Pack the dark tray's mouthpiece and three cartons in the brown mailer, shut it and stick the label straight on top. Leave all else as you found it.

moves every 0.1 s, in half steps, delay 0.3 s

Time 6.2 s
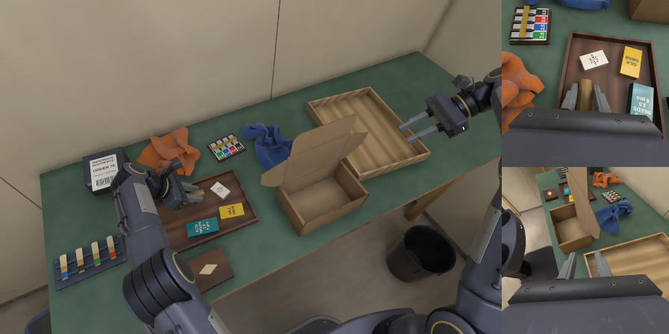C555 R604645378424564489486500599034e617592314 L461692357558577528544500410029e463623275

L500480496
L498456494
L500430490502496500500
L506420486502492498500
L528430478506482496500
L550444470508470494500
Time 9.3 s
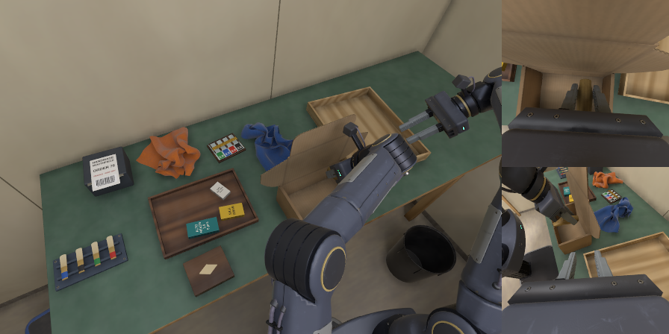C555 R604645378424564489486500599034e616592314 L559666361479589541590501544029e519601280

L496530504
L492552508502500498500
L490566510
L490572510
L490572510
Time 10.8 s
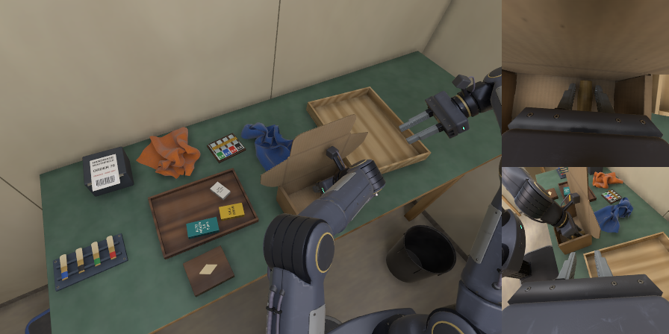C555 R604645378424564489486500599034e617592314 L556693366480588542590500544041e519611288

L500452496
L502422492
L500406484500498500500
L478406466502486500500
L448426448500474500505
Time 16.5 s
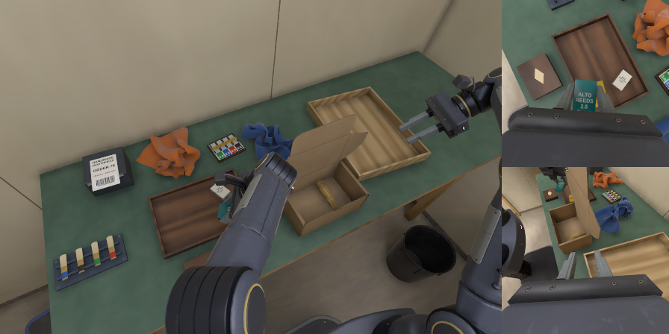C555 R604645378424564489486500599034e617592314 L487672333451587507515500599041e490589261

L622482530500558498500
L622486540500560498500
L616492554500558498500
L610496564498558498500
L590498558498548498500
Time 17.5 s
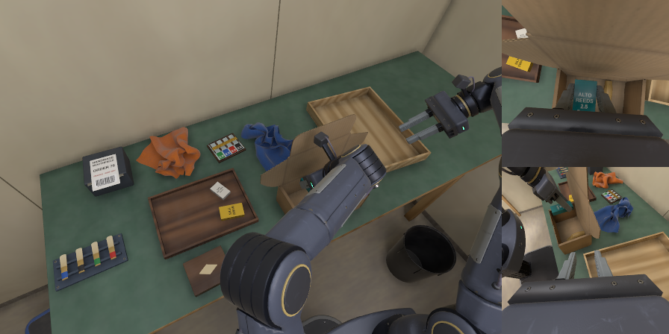C555 R604645378424564489486500599034e617592314 L542665354479588542589500546041e504593271

L496516500
L494536502
L492560506
L494572508
L494578510
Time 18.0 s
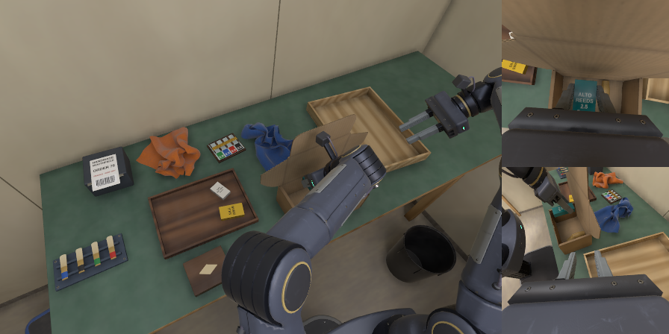C555 R604645378424564489486500599034e617592314 L543666355480588542590499544041e505594273

L494576508
L494562504
L496550500
L498536498
L500524498500500500512
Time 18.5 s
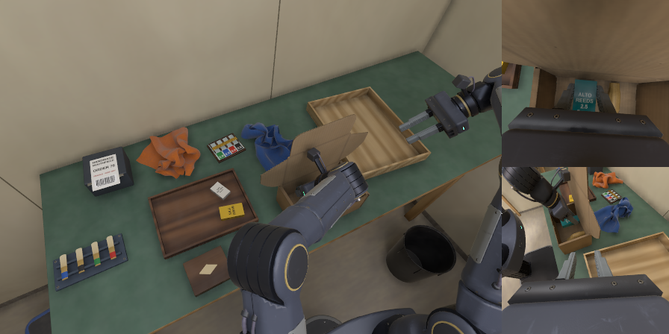C555 R604645378424564489486500599034e617592314 L541686358479588542589500545041e506600279

L500512498
hold
hold
hold
hold
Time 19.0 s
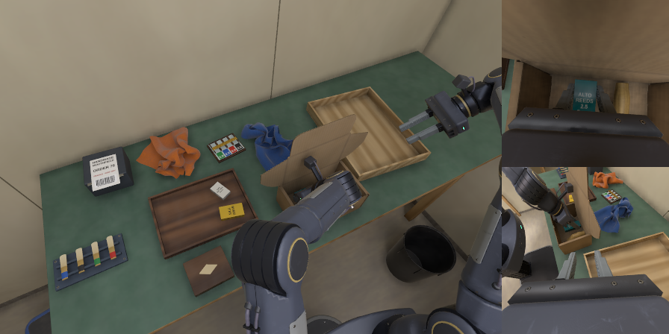C555 R604645378424564489486500599034e617592314 L541694358479588542589500545048e507604282

L498480498
L500456496
L502428494
L504410486500502500500
L494400472500504500500
L478406456498508500504
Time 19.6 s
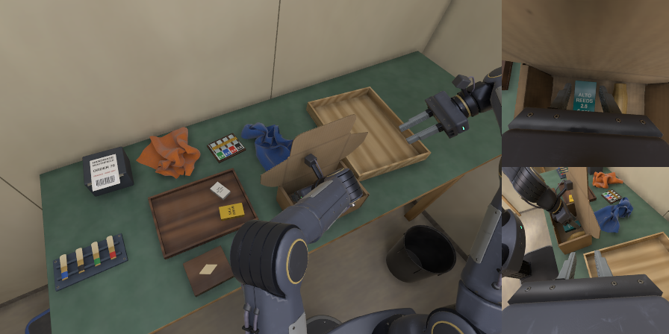C555 R604645378424564489486500599034e617592314 L541690358479588542589500545053e506602281

L450432436492514498500
L426454418490520496507
L412472412488524496500
L408476416490526498504
L400482434496534496500
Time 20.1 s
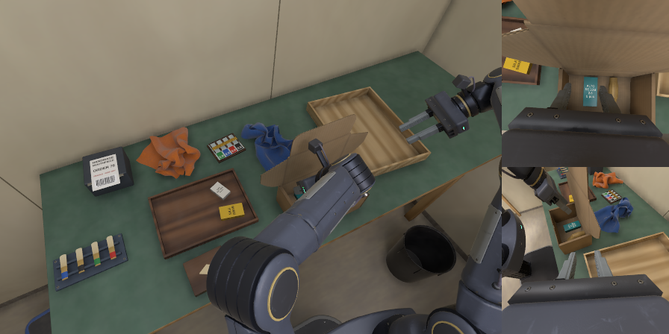C555 R604645378424564489486500599034e617592314 L537668349482589541592500539057e498592268

L394492456502540494500
L392506488510546494500
L402516518518548494503
L410526542524550494500
L418528556528550492500
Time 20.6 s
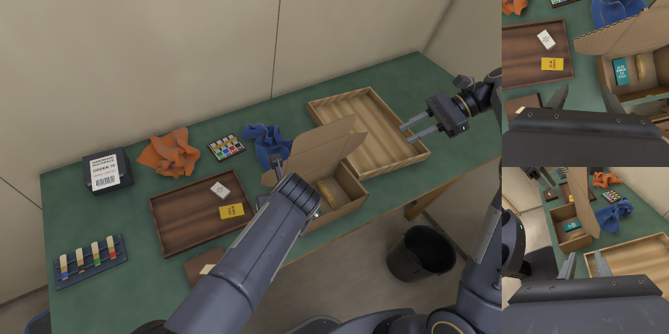C555 R604645378424564489486500599034e617592314 L513663331496592540599498513064e478585242

L424530560528548492500
L422530562530546492500
L424530562530546494500
L428530560530546494503
L440526550524540494500e432648528
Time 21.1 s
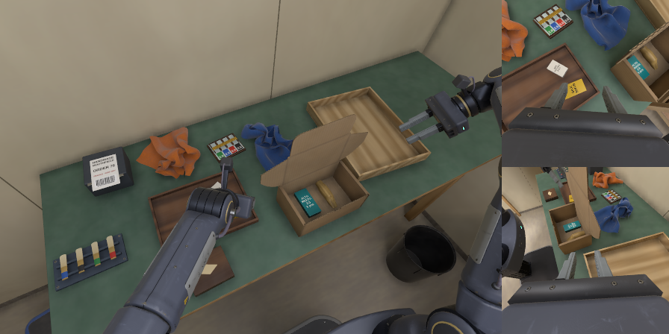C555 R604645378424564489486500599034e617592314 L490669341522581554595494470067e458598237

L454518536518530496500
L476508518512516498500
L492502506
hold
hold
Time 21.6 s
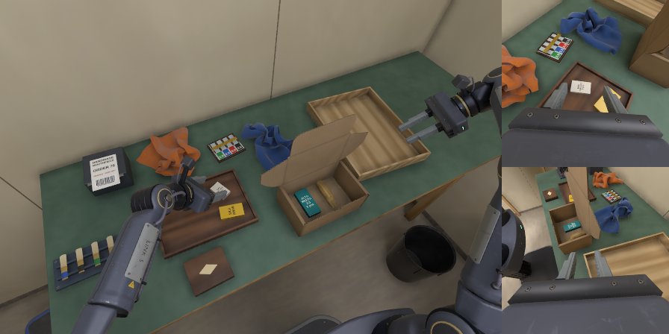C555 R603645378424564489486500599034e617592314 L473676355546567558579499438070e438631243

hold
hold
L514520510500500500497
L524540522
L530552530498500500500
L524548526
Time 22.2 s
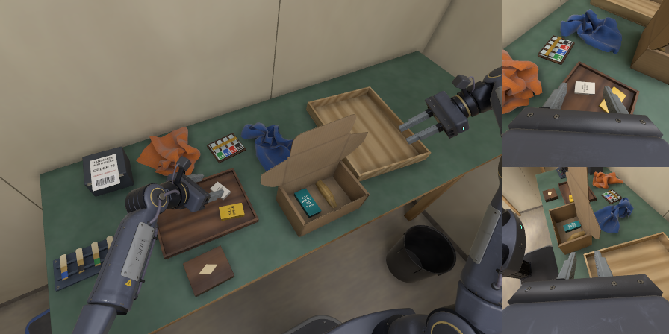C555 R603645378424564489486500599034e617592314 L472676356548565559577501436070e438634243

L518538518
L512530508500500500497
L508526504
L504526502500500500497
L502516502
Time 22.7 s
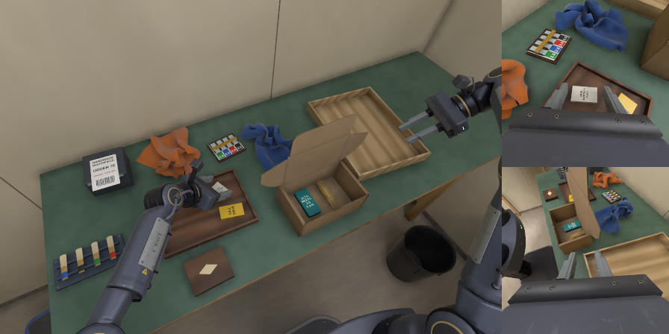C555 R603645378424564489486500599034e617592314 L478687362548566558577500436067e439640251

L500504500500500500497
hold
L500498498500500500497
hold
L500498498502500500497
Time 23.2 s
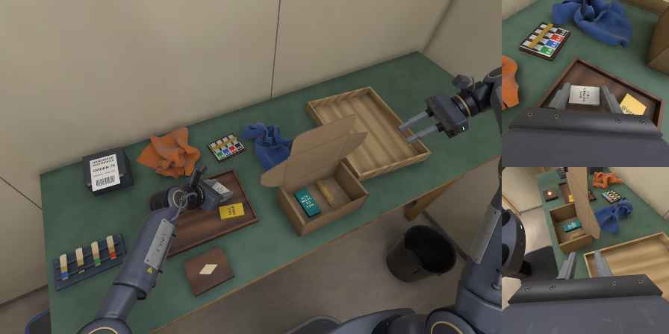C555 R604645378424564489486500599034e617592314 L479693364548566558577500436058e439643253

hold
L500498498500500500497
hold
L500498498500500500497
L500498498
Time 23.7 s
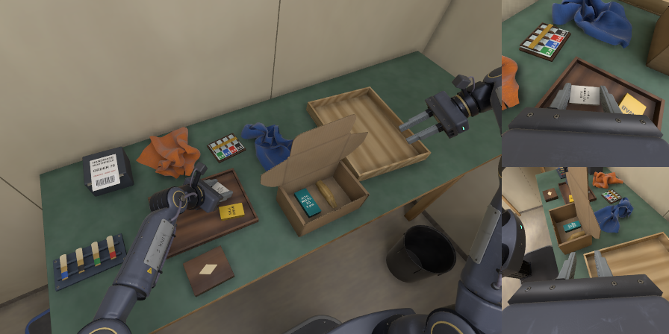C555 R604645378424564489486500599034e617592314 L479692364548566558577500436054e439643252

hold
L500494498
L498478496
L496458494
L494436488498496500500
L488422480496492502500
L478418462488478506500
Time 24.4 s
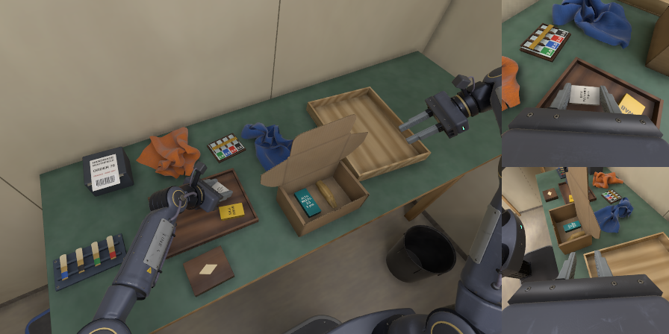C555 R603645378424564489486500599034e617592314 L479691363548566558577500436054e439642252

L468426444480466510500e526380446
L468438432476456512500
L478450428474452512500
L508464426474452512500
L540472426474452510500
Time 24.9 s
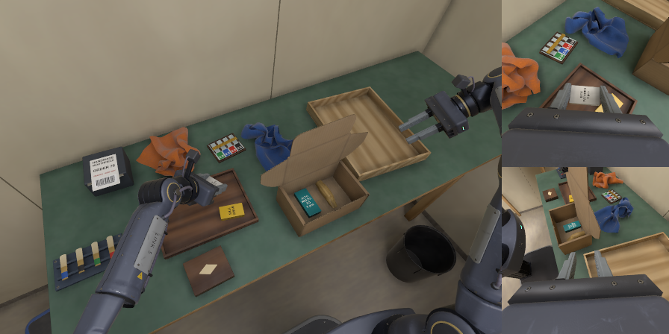C555 R603645378424564489486500599034e617592314 L475675358540570559583499445054e442623244

L576480428476454506500
L600490436478456504500
L614498454482462502500
L624500472488464500500
L626502496494466500500
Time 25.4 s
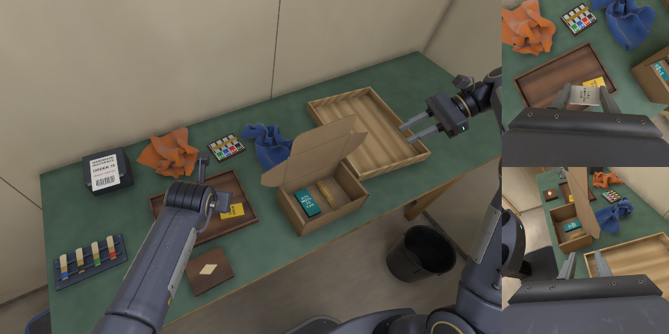C555 R604645378424564489486500599034e617592314 L480664338507586550599499487054e460594234

L626502518498466502500
L620502542504468502500
L618502558508470502500
L612502568510474502500
L606500570512476502500
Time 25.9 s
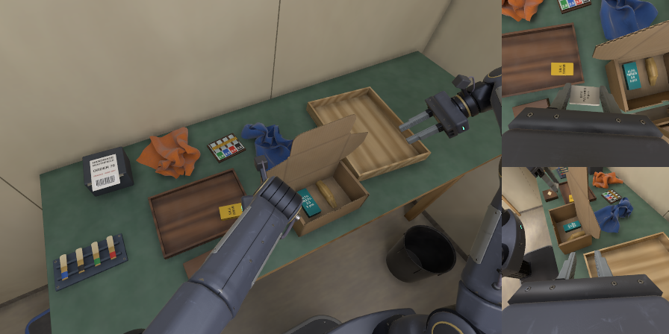C555 R604645378424564489486500599034e617592314 L507665333493591542599500516054e476587246

L590500562512478502500
L564500544510484502500
L534500524
L512498508502498500500
hold
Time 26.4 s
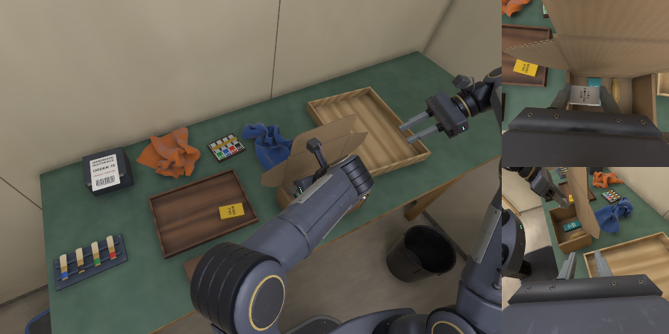C555 R604645378424564489486500599034e617592314 L536665349480587545592501539054e498593269

hold
hold
hold
L498514500
L496532502
L492554506
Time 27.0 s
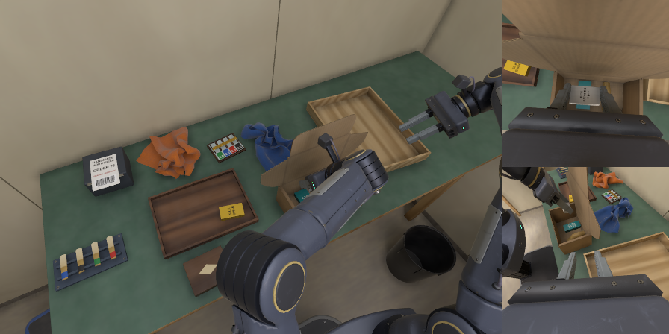C555 R604645378424564489486500599034e617592314 L542666354477586546590500544054e503595273

L492564508502500500500
L492568508
L494562508
L496550504
L498540500
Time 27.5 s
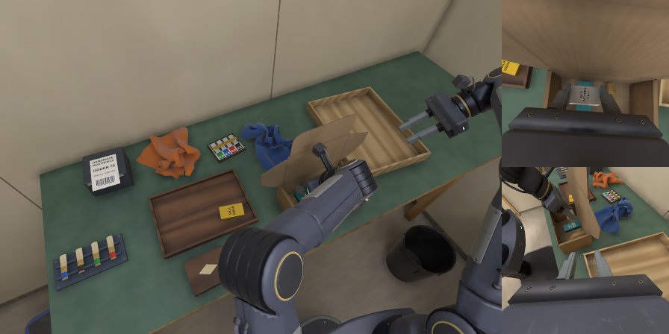C555 R604645378424564489486500599034e617592314 L541677356477586546590500544054e503598276

L498530498
L498524498500500498512
hold
L500502498
hold
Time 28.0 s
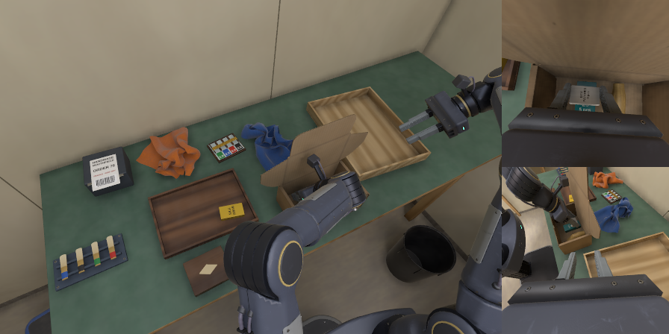C555 R604645378424564489486500599034e617592314 L540689357477586546590500544054e504602280

hold
hold
hold
hold
L498478496
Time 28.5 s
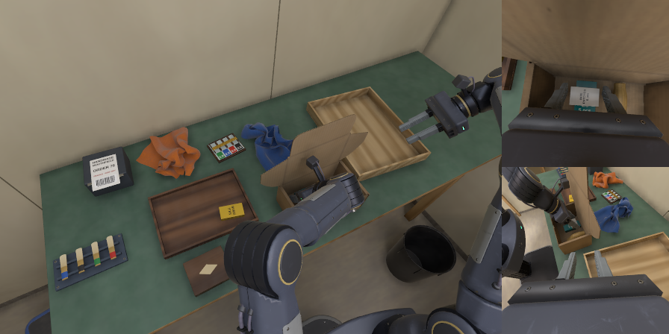C555 R604645378424564489486500599034e617592314 L540690357478586546590499544066e504603281

L500456496
L502426492
L502410482502500500497
L476414464506504502500
L446430444510508504492
L414454434512512506500
